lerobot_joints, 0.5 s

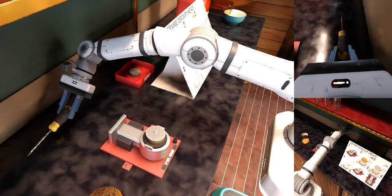R joints -9 72 38 50 70 74, 808 276 963, 1 73 -68, 99 7 9, 33. Torso joints 547. Base. Camera 319 640 1506, 34 -68 -65, -88 -47 2
{"j1.pos": -8.6, "j2.pos": 72.0, "j3.pos": 37.9, "j4.pos": 50.5, "j5.pos": 69.8, "j6.pos": 74.0, "grip.pos": 30, "t1.pos": 547.5, "forward.pos": 0.0, "left.pos": 0.0, "turn_left.pos": 0.0}

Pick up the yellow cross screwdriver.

{"j1.pos": -10.5, "j2.pos": 65.1, "j3.pos": 45.0, "j4.pos": 51.5, "j5.pos": 70.2, "j6.pos": 16.4, "grip.pos": 0, "t1.pos": 547.6, "forward.pos": -0.2, "left.pos": 0.0, "turn_left.pos": 0.0}
